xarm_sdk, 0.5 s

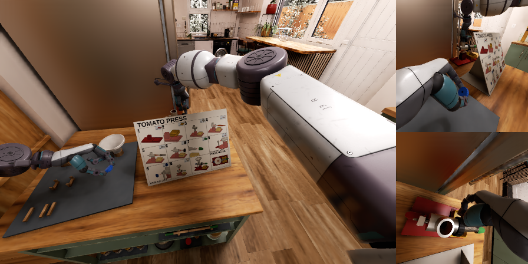R 906 -44 149, -48 -4 -88, 80 -44 -42, 0, tips 44 96 117, 41 136 150, 8 50 80. L 601 315 113, -22 -58 -78, -87 48 -10, 13, tips 21 -35 152, 23 -80 154, 9 -56 79. Base. Head -10 41. Camera 214 -14 594, 75 -13 -65, -17 -99 0
right.set_servo_cartesian([905.5, -43.9, 148.6, -154.6, 14.3, 67.7])
right.set_gripper_position(0)
right.move_thumb(44.0, 95.8, 116.7)
right.move_index(40.6, 135.8, 149.6)
right.move_middle(7.5, 50.2, 80.0)
left.set_servo_cartesian([601.0, 315.3, 112.8, -172.6, -37.8, -123.1])
left.set_gripper_position(89)
left.move_thumb(21.5, -35.0, 152.5)
left.move_index(23.2, -80.1, 154.3)
left.move_middle(8.9, -55.6, 78.5)
base.move(0.0, 0.0, 0.0)
head.move(-9.6, 40.9)

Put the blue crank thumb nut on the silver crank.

right.set_servo_cartesian([905.5, -43.9, 148.7, -154.6, 14.3, 67.7])
right.move_thumb(43.9, 95.8, 116.7)
right.move_index(40.6, 135.6, 149.6)
right.move_middle(7.5, 50.3, 80.0)
left.set_servo_cartesian([661.3, 260.5, 138.2, -178.8, -56.5, -111.3])
left.set_gripper_position(0)
left.move_thumb(22.3, -49.0, 149.0)
left.move_index(25.1, -65.4, 150.3)
left.move_middle(8.9, -55.6, 78.4)
base.move(-0.1, 0.2, 0.0)
